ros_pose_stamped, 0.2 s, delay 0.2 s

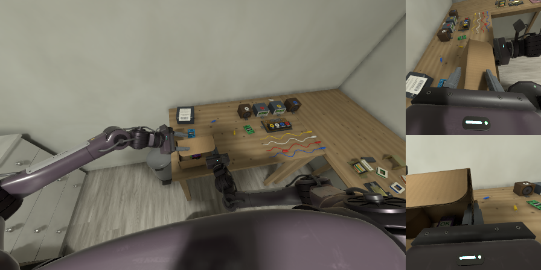R 504 -136 918, 100 1 -9, 1 -100 -1, 2. L 496 2 1006, 15 -82 -55, -97 -2 -24, 58. Base. Head -10 53. Camera 127 -13 1547, 59 -11 -80, -18 -98 0
right_pose: {position: {x: 0.5045, y: -0.1361, z: 0.9180}, orientation: {x: -0.740, y: -0.001, z: -0.673, w: 0.008}}
right_gripper: {position: 0.0022}
left_pose: {position: {x: 0.4960, y: 0.0015, z: 1.0056}, orientation: {x: 0.588, y: -0.657, z: 0.403, w: 0.246}}
left_gripper: {position: 0.0580}
base: {forward: 0.0000, left: 0.0000, turn_left: 0.000}
head: {pan: -0.179, tilt: 0.929}

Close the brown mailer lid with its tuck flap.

right_pose: {position: {x: 0.5052, y: -0.1364, z: 0.9172}, orientation: {x: -0.743, y: -0.001, z: -0.669, w: 0.007}}
right_gripper: {position: 0.0003}
left_pose: {position: {x: 0.5183, y: 0.0028, z: 0.9780}, orientation: {x: 0.631, y: -0.623, z: 0.335, w: 0.317}}
left_gripper: {position: 0.0579}
